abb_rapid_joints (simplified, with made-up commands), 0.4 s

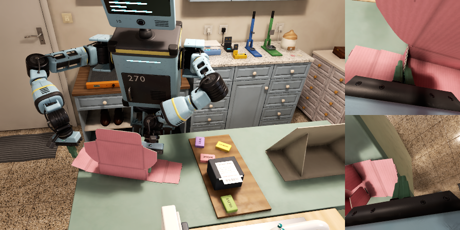R joints 114 45 -118 93 100 -62 45, 509 -261 32, 0 13 -99, -4 -99 -13, 0. L joints 112 21 -125 105 37 -62 110, 551 93 27, 67 -1 -74, -1 -100 0, 2. Torso joints 477. Base. Camera 1317 277 870, -81 -9 -57, -12 99 2
T_ROB_R: MoveAbsJ [114.2,45.0,-118.1,92.7,100.4,-61.8,45.4], v10, fine, tool0;
T_ROB_R: g_MoveTo 0.0;
T_ROB_L: MoveAbsJ [112.3,20.8,-125.0,105.3,36.8,-61.7,109.8], v10, fine, tool0;
T_ROB_L: g_MoveTo 2.5;
Set_torso [476.7];
Set_base [0.0,0.0,0.0];

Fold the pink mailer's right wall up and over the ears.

T_ROB_R: MoveAbsJ [112.0,44.8,-116.6,91.7,101.4,-60.0,44.3], v40, fine, tool0;
T_ROB_L: MoveAbsJ [111.2,20.8,-125.6,105.2,34.0,-62.1,111.4], v20, fine, tool0;
T_ROB_L: g_MoveTo 3.1;
Set_base [0.0,-0.1,0.0];
